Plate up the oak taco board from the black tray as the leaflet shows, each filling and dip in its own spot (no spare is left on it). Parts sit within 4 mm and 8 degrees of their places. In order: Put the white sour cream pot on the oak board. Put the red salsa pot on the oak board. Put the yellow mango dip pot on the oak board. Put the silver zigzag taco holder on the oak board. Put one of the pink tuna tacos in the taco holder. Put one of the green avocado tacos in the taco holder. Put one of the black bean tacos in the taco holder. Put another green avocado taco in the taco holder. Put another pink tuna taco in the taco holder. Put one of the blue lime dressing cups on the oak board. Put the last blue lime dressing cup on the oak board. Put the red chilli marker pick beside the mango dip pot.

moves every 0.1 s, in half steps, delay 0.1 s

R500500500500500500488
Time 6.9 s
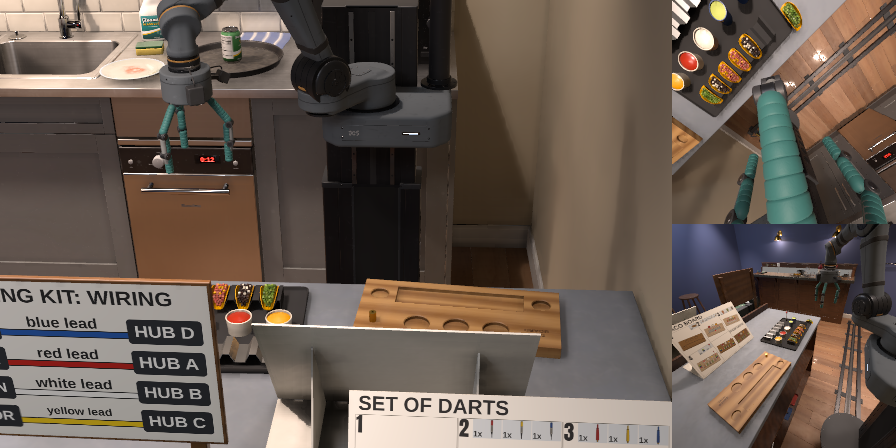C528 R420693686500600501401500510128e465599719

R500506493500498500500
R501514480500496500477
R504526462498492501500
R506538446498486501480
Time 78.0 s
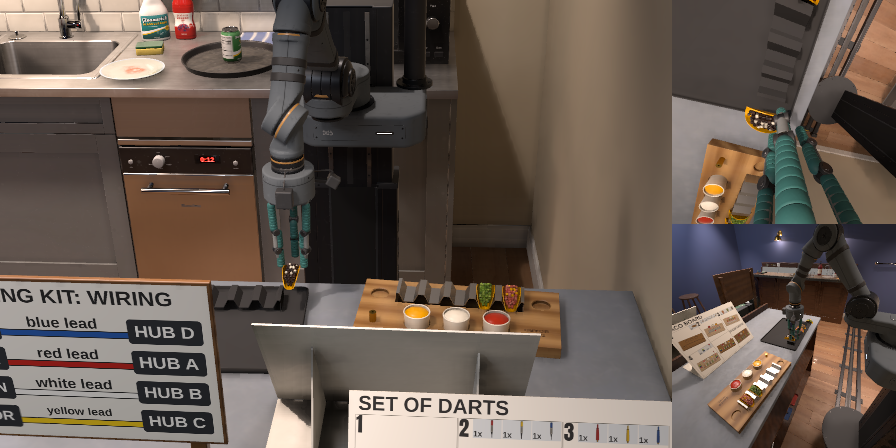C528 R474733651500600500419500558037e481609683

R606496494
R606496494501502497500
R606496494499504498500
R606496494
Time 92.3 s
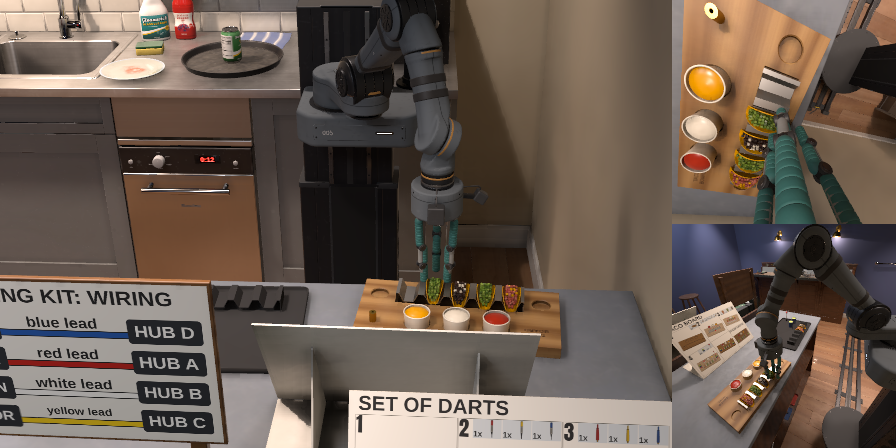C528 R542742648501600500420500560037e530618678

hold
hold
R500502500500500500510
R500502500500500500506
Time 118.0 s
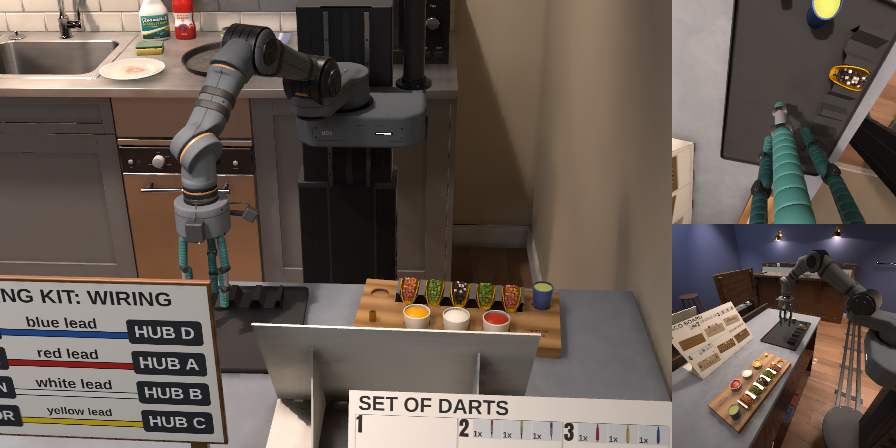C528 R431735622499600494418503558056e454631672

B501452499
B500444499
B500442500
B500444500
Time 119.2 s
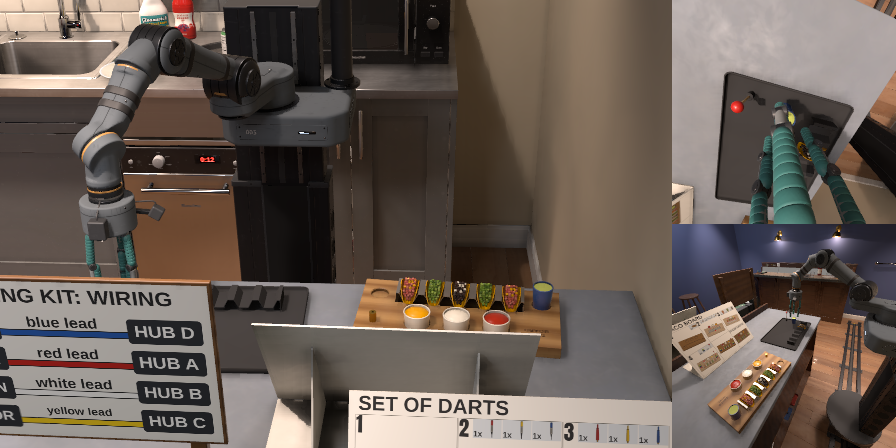C528 R388735626499600494419503558056e410631676

hold
hold
hold
hold
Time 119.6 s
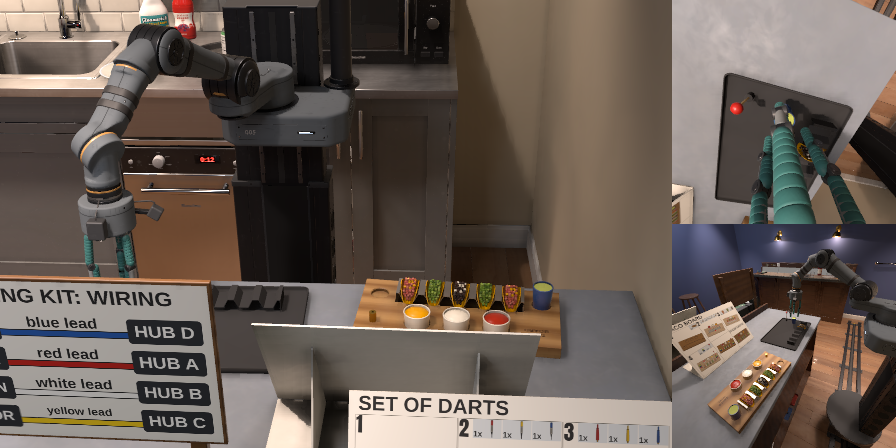C528 R388735626499600494419503558056e410631676

hold
R500512500
R500526500
R499534498
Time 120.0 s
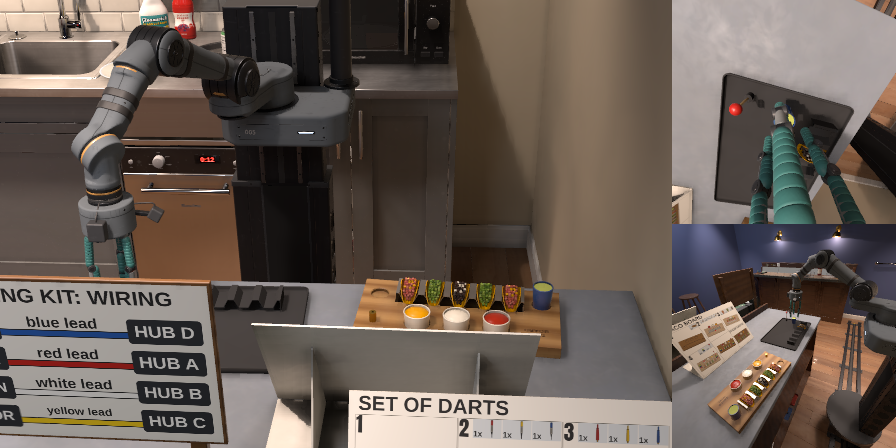C528 R388737626499600494419503558056e410631676

R499534498
R499530498
R500524500
R500514500
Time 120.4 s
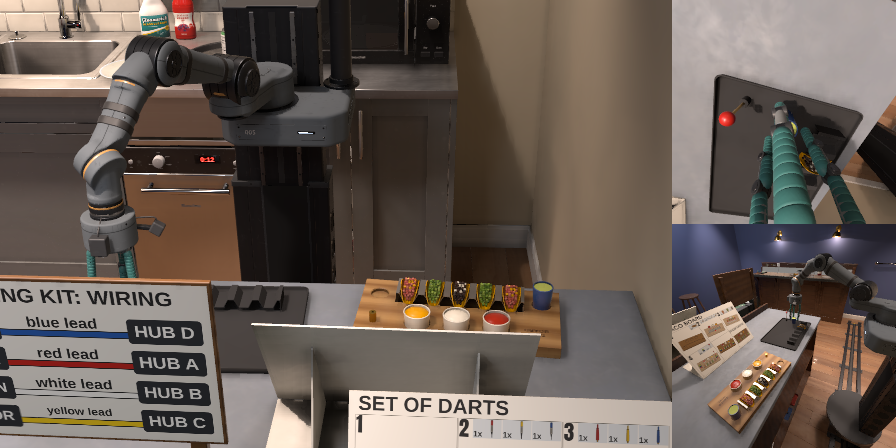C528 R387744626500600494419503558056e409636674

hold
hold
R500498500500500500478
hold
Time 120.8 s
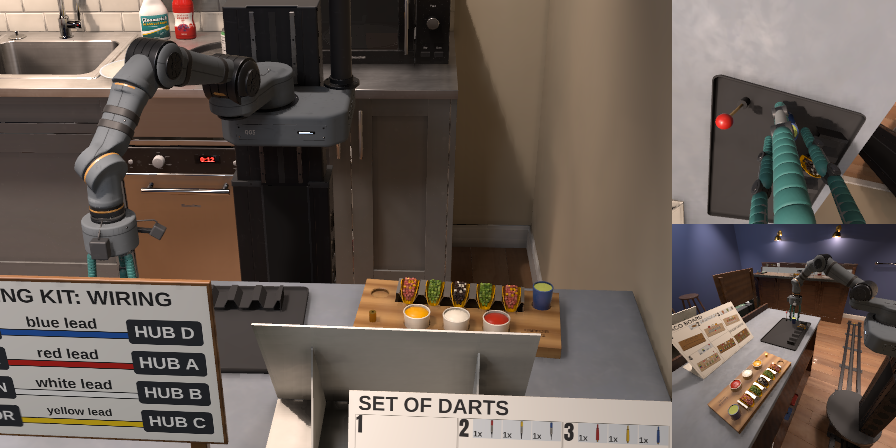C528 R387745626499600494419503558056e409637674

hold
hold
hold
R500500500500500500493
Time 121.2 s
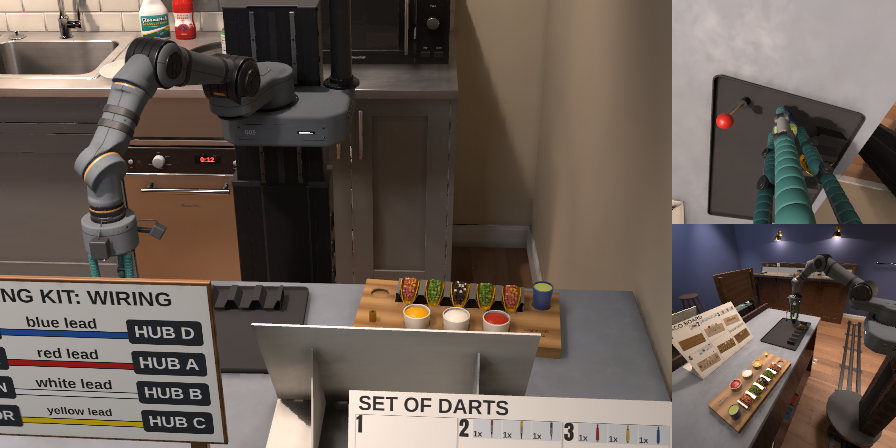C528 R388745626499600494419503558038e409637674

hold
hold
R500484500
R501464502
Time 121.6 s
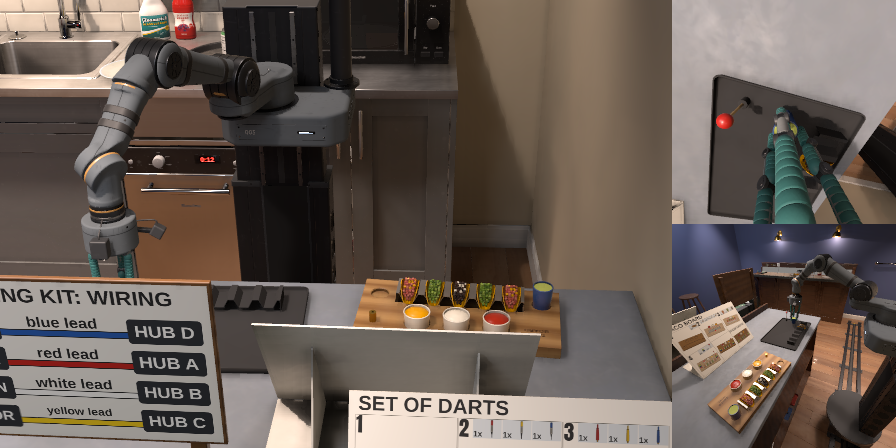C528 R388744626499600494419503558038e409637674

R511442502
R528430506
R559438510
R587456513
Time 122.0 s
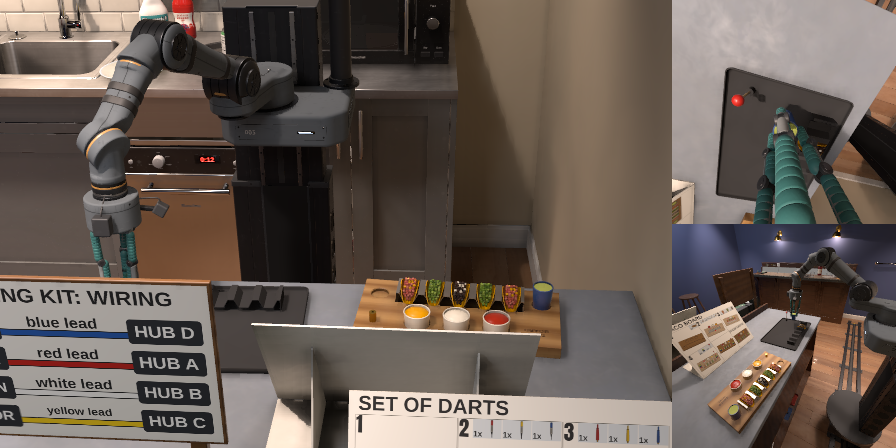C528 R391732627499600493419503558038e412629677

R602476515
R606492517
R607500519
R606500517
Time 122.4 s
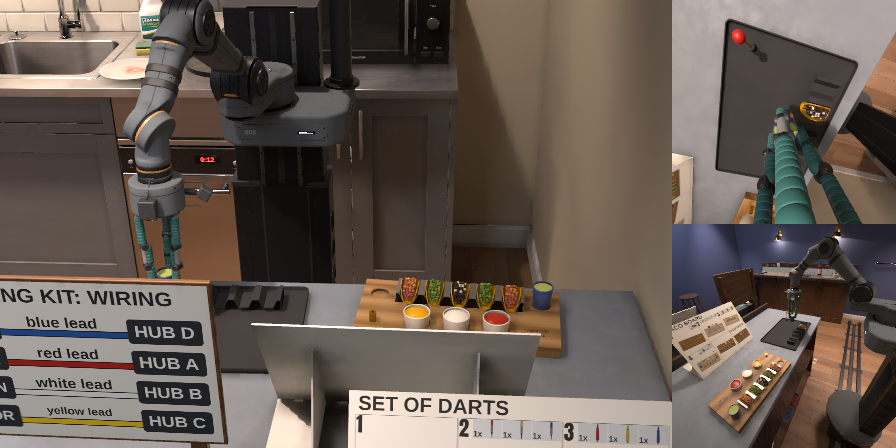C528 R414727630499600493419503558038e425619680

R606498517
R606498517
R606500517
R606500517502500499500
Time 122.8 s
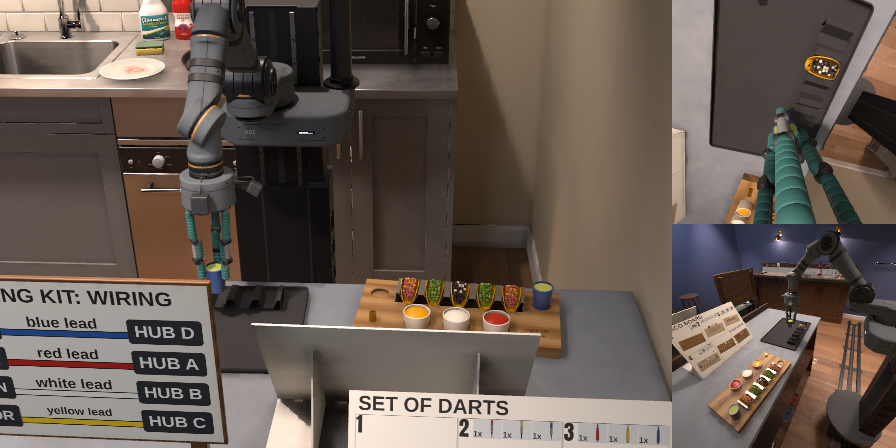C528 R437727633499600493419503558038e440614681

R605500518
R605500518
R607500519
R606498517
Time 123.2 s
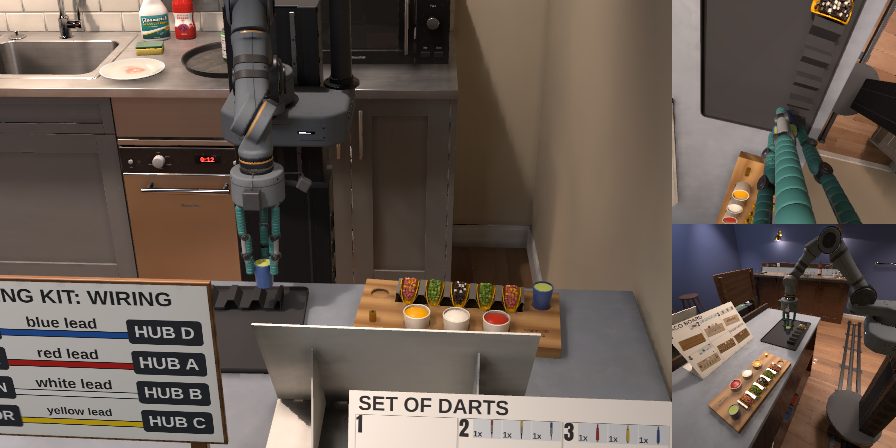C528 R460727637499600494419503558038e455612683

R605500518
R605500518
R606500517
R605500516
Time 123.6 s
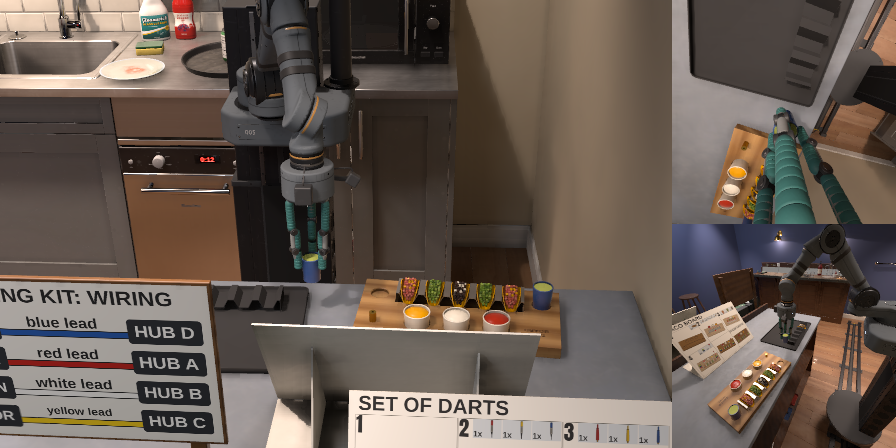C528 R483727640499600494419503558038e470612685

R603504517
R603508517
R591520515
R571530511
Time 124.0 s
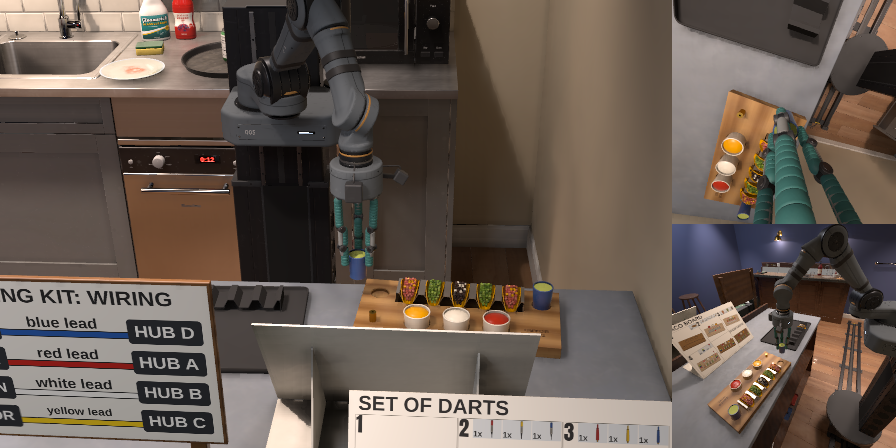C528 R506729644499600494419503558038e486614687

R542534506
R518530503
R503516501
R500504500
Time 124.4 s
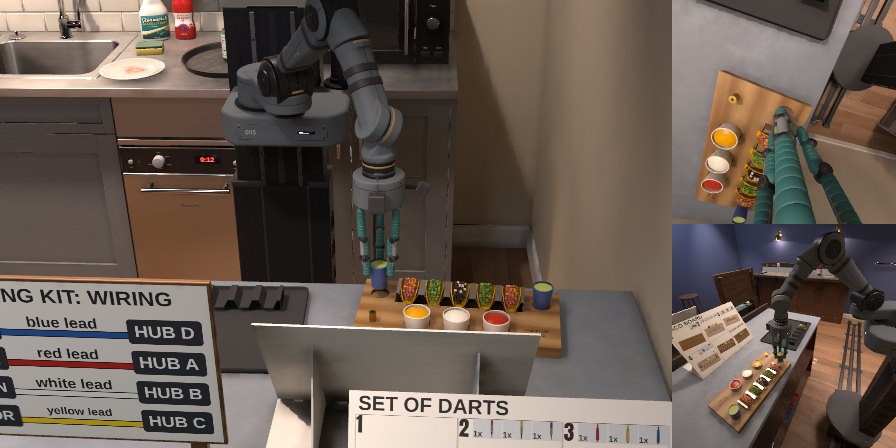C528 R514736645499600494419503558038e494619686

hold
hold
R501512502
R501522502
R501526502
